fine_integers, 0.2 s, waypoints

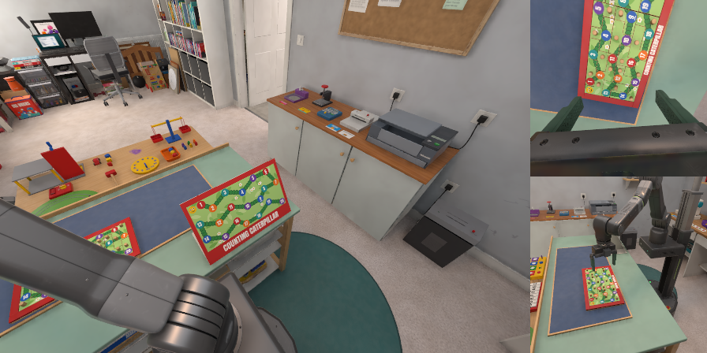R 580 376 971, 0 0 -100, -96 -28 0, 110. Base. Head -38 44. Camera -109 -42 1544, 58 -45 -68, -61 -79 0
57989,37611,97113,-25077,18903,-33,11000,0,0,0,-6567,7594

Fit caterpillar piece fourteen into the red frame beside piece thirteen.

58936,36275,98848,-25077,18905,-55,11000,-9,22,-2,-6539,7596
